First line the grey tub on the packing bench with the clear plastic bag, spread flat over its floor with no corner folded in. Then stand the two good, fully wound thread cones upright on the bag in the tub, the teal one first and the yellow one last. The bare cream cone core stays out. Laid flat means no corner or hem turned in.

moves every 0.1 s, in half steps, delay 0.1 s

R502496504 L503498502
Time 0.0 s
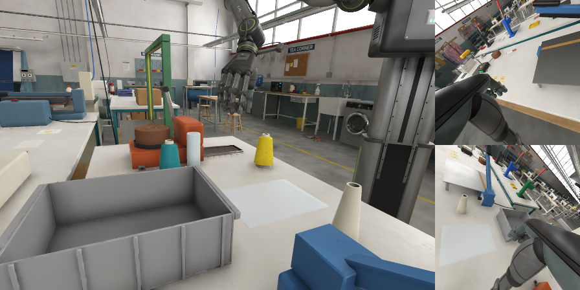C516 R514518423500600500464500407114t518487647i525624648m505625649r485625645l467623622e511409512 L671518264500600500536500593114t518513647i525376648m505376649r485375645l467377622e723508347

Rm500498500
Ri497500500m500477498r500488501l500497501
Ri495500500m500448482r500451492l502474508
Ri494500499m502437454r502431465l507437495
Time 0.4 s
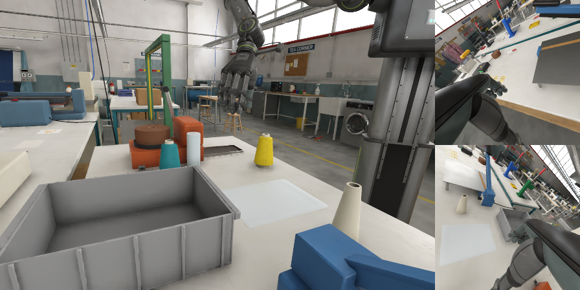C516 R514519423500600500464500407110t518487647i523624648m505607648r485615646l467619624e511410512 L671518264500600500536500593114t518513647i525376648m505376649r485375645l467377622e723508347

Rm503457450r503444438l509430461
Ri498502499m502483467r503476447l506457446
Rl501490460
Rm500499493l500501486
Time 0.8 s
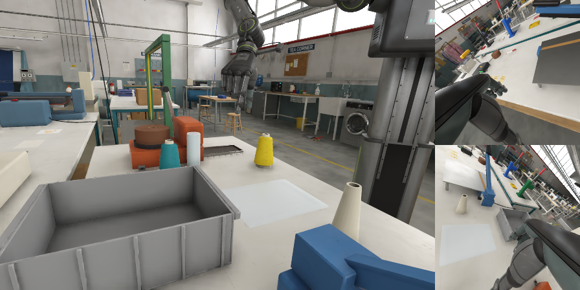C516 R514519423500600500464500407081t518487647i518620649m507552594r488548581l475545577e511410512 L671518264500600500536500593114t518513647i525376648m505376649r485375645l467377622e723508347

R503494502i499500500m500500494r500500498l500502494
R502496497499504502500t500503501i500496500
R507502488499508502500t500507501i500493500
R516510479499510502500t500510501i500491500
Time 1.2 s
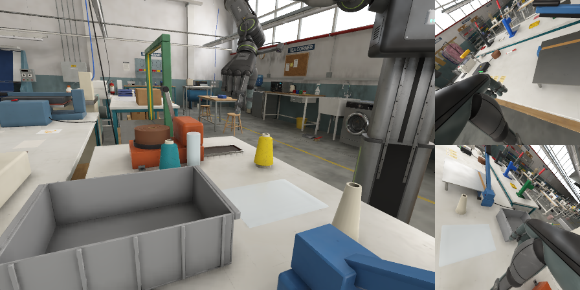C516 R514519422500600500463500407078t518489647i518617649m507552588r488548579l474547572e511410512 L671518264500600500536500593114t518513647i525376648m505376649r485375645l467377622e723508347

R522516474500510500500t500510500i500491500
R527520468500512500500t500510500i500490500 L502498501
R528524459501516498500t500510500i500490500
R530526453500518500500t500511500i500490500
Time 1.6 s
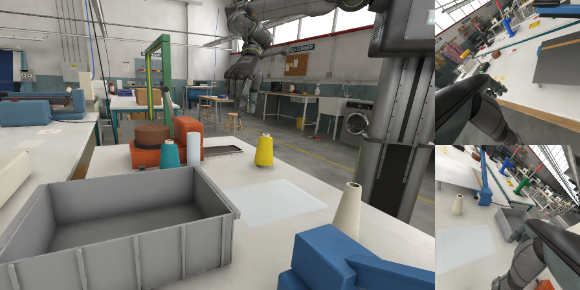C516 R516521418499600500457500410057t518503648i518604649m507552588r488548579l474547572e515433521 L671518264500600500536500593114t518513647i525376648m505376649r485375645l467377622e723508347

R530526450500520500500t500511500i500490500
R531528448500520500500t500510500i500489500
R534530445500522500500t500510500i500489500
R535532444500524500500t500510500i500489500
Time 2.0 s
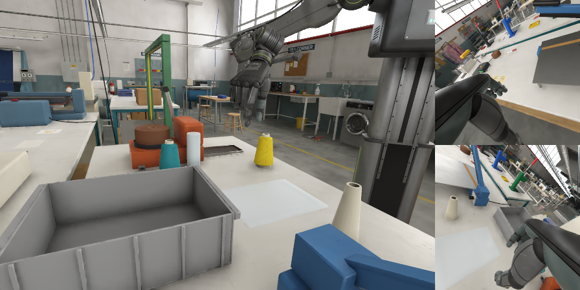C516 R521527408500600500446500416035t518518648i518589649m507552588r488548579l474547572e525473517 L671518263500600500536500593114t518513647i525376648m505376649r485375645l467377622e723508347

R536534439500524500500t500510500i500495500
R538536436500526500500t500510500i500494500
R539538434500526500500t500503499i500494499l501500499
R540540430500528500500i500498500
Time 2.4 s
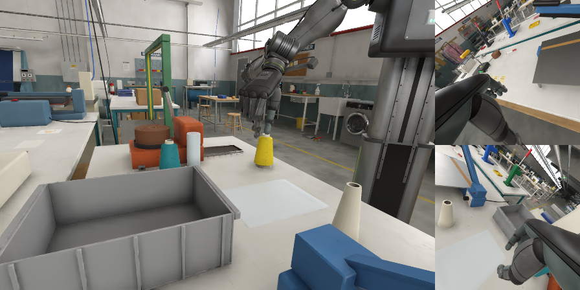C516 R527533398500600500434500424019t518529648i518580649m507552588r488548579l475547571e540501502 L671518264500600500536500593114t518513647i525376648m505376649r485375645l467377622e723508347

R541542428500530503500t500501500i500499500
R544544425500532503500t500503500
R546550422502534501500t500504501
R544562421502538501500t501507499i501491498m500500499r500500499
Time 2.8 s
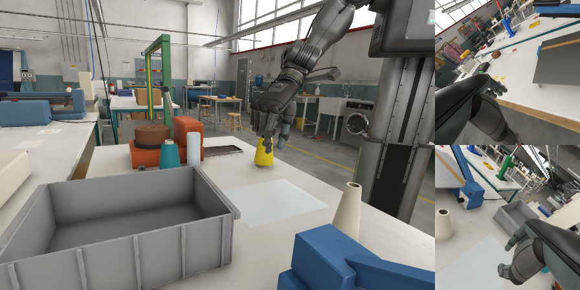C516 R533541386500600500422500437017t518531648i518580649m507552588r488548579l475547571e561521482 L671518264500600500536500593114t518513647i525376648m505376649r485375645l467377622e722508347

R542576427502540501500t499500500i500499500m500500501r500501500
R536590442500534503500t499500500m500500501
R526594459500528503500i499504501
R514584478500520503500
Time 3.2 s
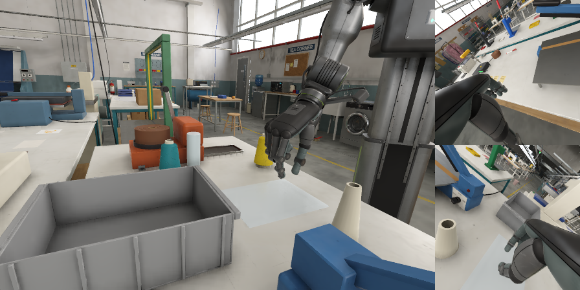C516 R539552376501600500412501452015t518532648i519578649m507551589r488548579l475547571e579529468 L671518263500600500536500593114t518513647i525376648m505376649r485375645l467377622e722508347

R506564492499514502500
R500538500
hold
hold
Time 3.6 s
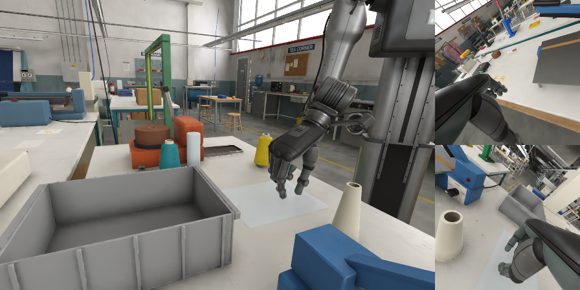C516 R540562374501600500409501459015t517532648i518579649m507552589r488548579l475547571e589531465 L671518264500600500536500593114t518513647i525376648m505376649r485375645l467377622e723508347

hold
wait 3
R501496506
hold
hold
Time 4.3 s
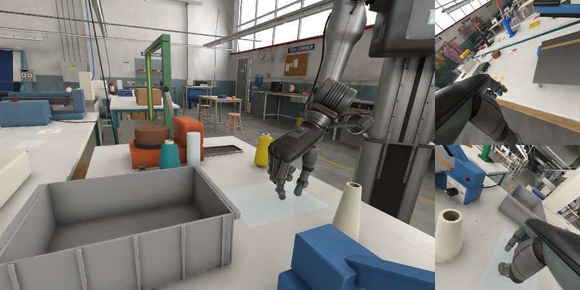C516 R540563374500600500409500459015t517532648i518579649m507552589r488548579l475547571e589531465 L671518263500600500536500593114t518513647i525376648m505376649r485375645l467377622e723508347

hold
hold
R501514498
R502530494
R502536494
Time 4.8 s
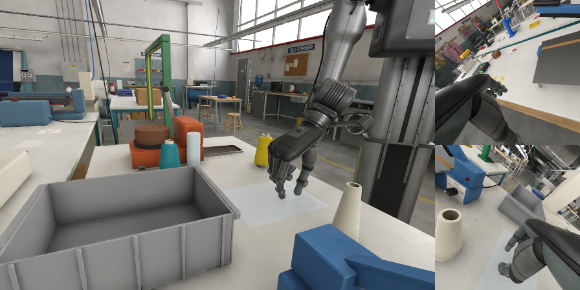C516 R540563374500600500409500459015t517532648i518579649m507552589r488548579l475547571e589531465 L671518263500600500536500593114t518513647i525376648m505376649r485375645l467377622e723508347

R501532496499498502500
R501526498
R502524501
R502522501
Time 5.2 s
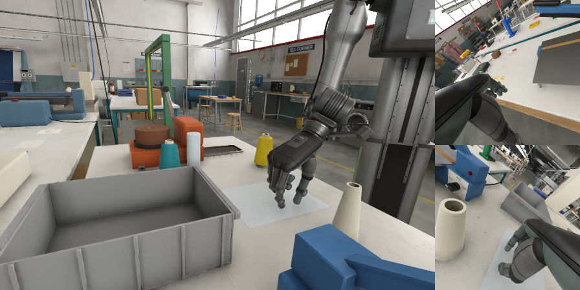C516 R540569373500600500409500458015t517532648i518579649m507552589r488548579l475547571e591532465 L671518263500600500536500593114t518513647i525376648m505376649r485375645l467377622e723508347

R502520501
hold
R502506501
Rt501500500
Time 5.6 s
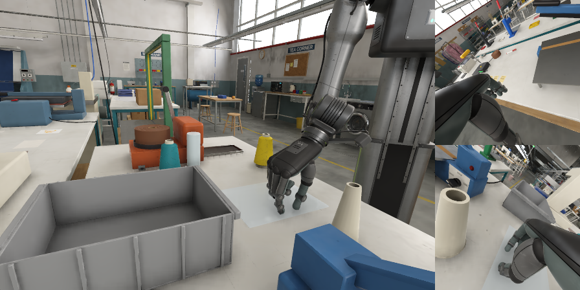C516 R540572373500600500409499458015t517532648i518579649m507552589r488548579l475547571e592532466 L671518263500600500536500593114t518513647i525376648m505376649r485375645l467377622e722508347

hold
R500504503
hold
Rt501503500i500496500
Rt501505500i500495500
Ri500494500
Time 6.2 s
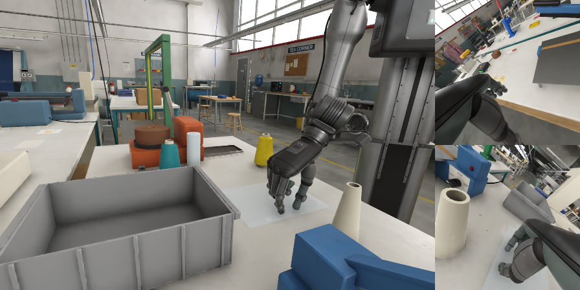C516 R540571373499600499409499458013t518533648i518578650m507552589r488548579l475547571e592532466 L671518263500600500536500593114t518513647i525376648m505376649r485375645l467377622e722508347

Rt500504500
Ri501495499
Rt500506498i501490497m500500497r500500498l500500498
Rt501510497i502487496m500500496r500500496l500500497
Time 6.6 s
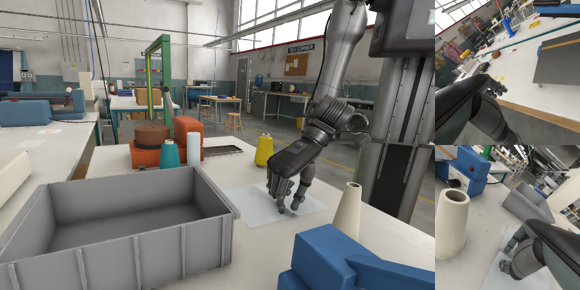C516 R540572373499600499409499458004t518539647i519571649m507552588r488548578l475547570e592532466 L671518263500600500536500593114t518513647i525376648m505376649r485375645l467377622e722508347

Rm500500496
R499500502m500500496r500500497l501501497
R499494502m500500496r500500497l501501497
Rm500500496r500500497l501501497
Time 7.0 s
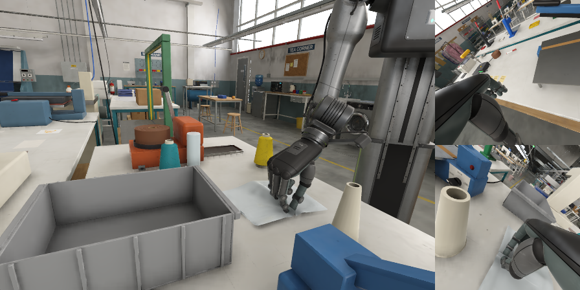C516 R540572373500600500409500458000t519546646i520564646m508552583r488548574l475548567e592532466 L671518263500600500536500593114t518513647i525376648m505376649r485375645l467377622e723508347

R502492501i500498500m500500496r500501497l500500497
Rt500503500m500500496r500501497l500500497
R502496501i500497500m500500496r500501497
Rt500504499i500496499m500501497r499501497l500501498
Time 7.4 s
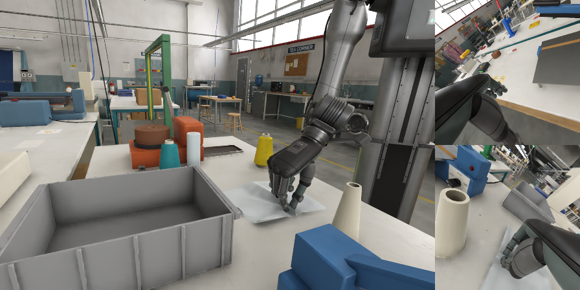C516 R540571373500600500409500458000t519546646i520564647m508552577r489549570l475548562e592532466 L671518263500600500536500593114t518513647i525376648m505376649r485375645l467377622e723508347

Rt500505499i501495499m500501498
Rr499501498l500501499
Rm500501499r500502498l500501499
Rt501507498i501494498
Rt500507498
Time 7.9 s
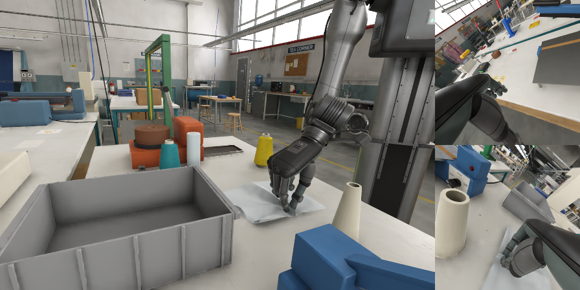C516 R540571373500600500409500458000t519546647i520563648m508554575r488551567l474550561e592532466 L671518263500600500536500593114t518513647i525376648m505376649r485375645l467377622e723508347

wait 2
R500488503
R499472504
R497454510
R493440520
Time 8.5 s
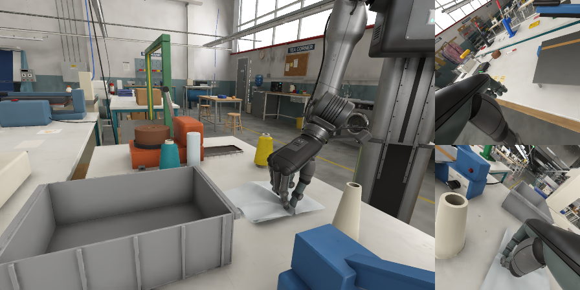C516 R540569373499600499409499458000t519546647i520563648m508554575r488551566l474550560e591532466 L671518263500600500536500593114t518513647i525376648m505376649r485375645l467377622e722508347

R489428532
R484420541
R483422542
R484432538
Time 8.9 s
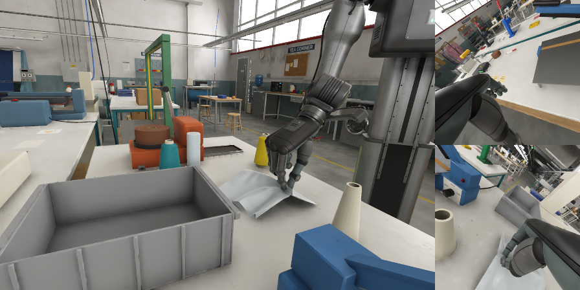C516 R538558378499600499409499458000t519546647i520563648m508554575r488551566l474550560e586531468 L671518263500600500536500593114t518513647i525376648m505376649r485375645l467377622e723508347

R490452527
hold
R498488506
R500494503
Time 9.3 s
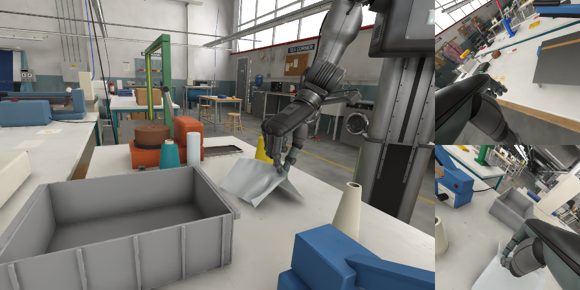C516 R536551382500600499409499458000t519546647i520563648m508554575r488551566l474550560e579529472 L671518264500600500536500593114t518513647i525376648m505376649r485375645l467377622e723508347

hold
hold
hold
hold
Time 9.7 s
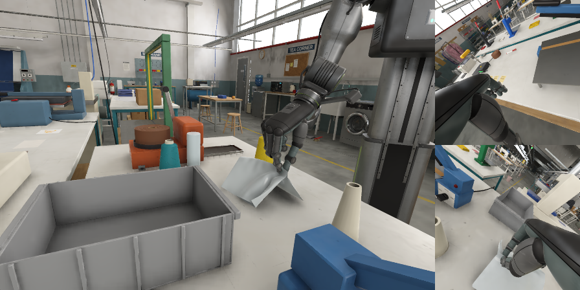C516 R536550382500600500409500458000t519546647i520563648m508554575r488551566l474550560e579529472 L671518263500600500536500593114t518513647i525376648m505376649r485375645l467377622e723508347

hold
hold
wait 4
R485484494
R469466484
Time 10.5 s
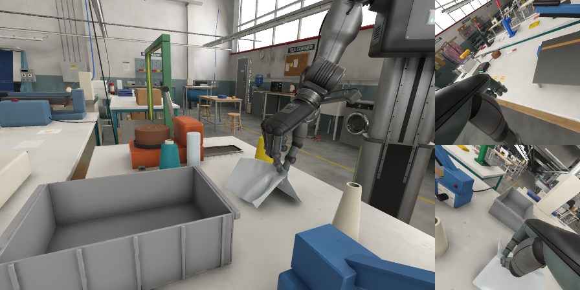C516 R536550382500600500409500458000t519546647i520563648m508554575r488551566l474550560e578529471 L671518263500600500536500593114t518513647i525376648m505376649r485375645l467377622e723508347

R449444472
R435432464
R424420458
R421416456501502498500
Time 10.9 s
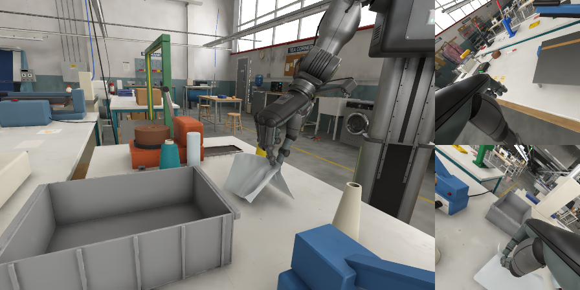C516 R527542377500600499409499458000t519546647i520563648m508554575r488551566l474550560e562523465 L671518263500600500536500593114t518513647i525376648m505376649r485375645l467377622e723508347

R420412457
R420412457
R418414456
R415418454
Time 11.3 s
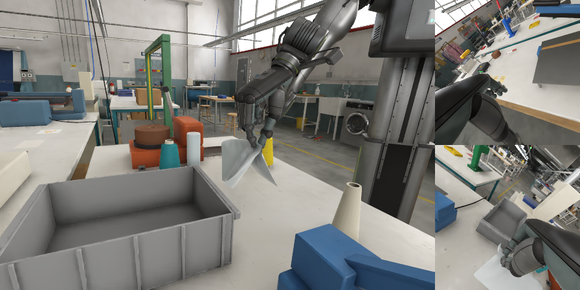C516 R514529370500600500409500459000t519546647i520563648m508554575r488551566l474550560e542512457 L671518263500600500536500593114t518513647i525376648m505376649r485375645l467377622e723508347

R412424451
R408432449
R405440446
R401450446
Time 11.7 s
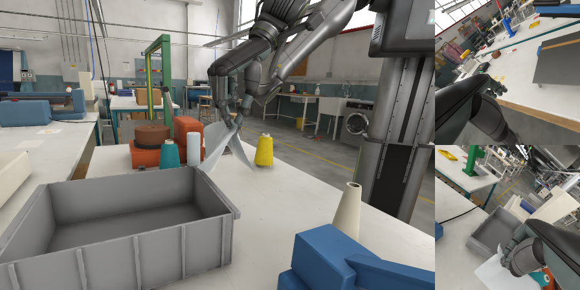C516 R501518363501600501409501459000t519546647i520563648m508554575r488551566l474550560e532502451 L671518264500600500536500593114t518513647i525376648m505376649r485375645l467377622e723508347

R399460444
R396468442
R394478441
R394484441
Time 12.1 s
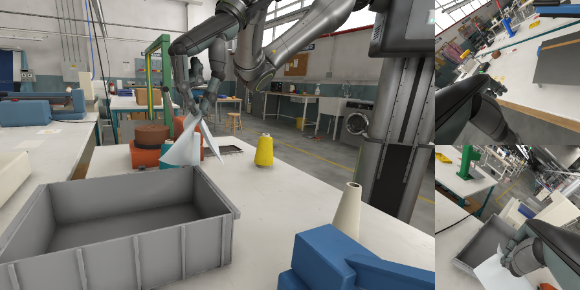C516 R484512353501600501409501459000t519546647i520563648m508554575r488551566l474550560e523491442 L671518264500600500536500593114t518513647i525376648m505376649r485375645l467377622e723508348

R399490444
R408490449
R426492459
R443494470
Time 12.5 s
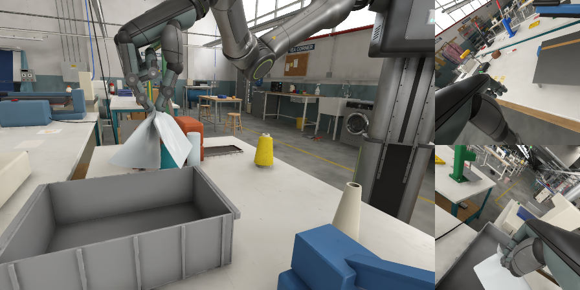C516 R465510343502600501409502459000t519546647i520563648m508554575r488551566l474550560e520481429 L671518263500600500536500593114t518513647i525376648m505376649r485375645l467377622e723508348

R468496483
hold
R498498499
hold
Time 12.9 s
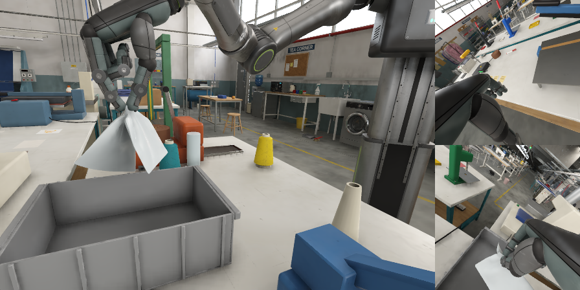C516 R460509340501600500409501459000t519546647i520563648m508554575r488551566l474550560e519478426 L671518263500600500536500593114t518513647i525376648m505376649r485375645l467377622e723508348

hold
hold
hold
hold
